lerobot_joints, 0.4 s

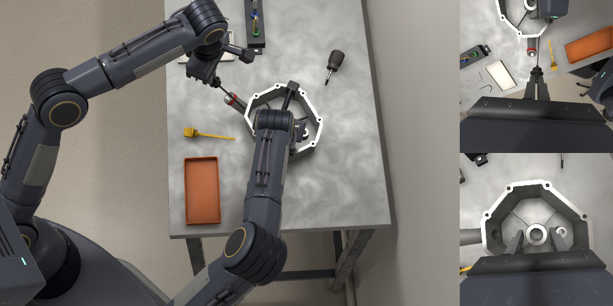R joints -4 50 19 71 -41 47 11, 654 -57 830, 39 18 -91, 42 -91 0, 53. L joints -20 46 3 44 -21 97 -53, 580 98 985, 0 0 -100, -96 -28 0, 4. Torso joints 369. Camera 44 -463 2459, 27 26 -93, 67 -74 -1
{"right_j1.pos": -4.4, "right_j2.pos": 49.7, "right_j3.pos": 19.5, "right_j4.pos": 71.3, "right_j5.pos": -40.8, "right_j6.pos": 46.8, "right_j7.pos": 11.0, "right_grip.pos": 49, "left_j1.pos": -19.8, "left_j2.pos": 45.5, "left_j3.pos": 2.5, "left_j4.pos": 44.4, "left_j5.pos": -20.7, "left_j6.pos": 97.2, "left_j7.pos": -53.4, "left_grip.pos": 4, "t1.pos": 368.5}

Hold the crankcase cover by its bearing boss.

{"right_j1.pos": -4.2, "right_j2.pos": 49.7, "right_j3.pos": 19.7, "right_j4.pos": 71.2, "right_j5.pos": -40.6, "right_j6.pos": 47.0, "right_j7.pos": 10.4, "right_grip.pos": 24, "left_j1.pos": -19.8, "left_j2.pos": 45.5, "left_j3.pos": 2.5, "left_j4.pos": 44.4, "left_j5.pos": -20.7, "left_j6.pos": 97.2, "left_j7.pos": -53.4, "left_grip.pos": 0, "t1.pos": 368.5}
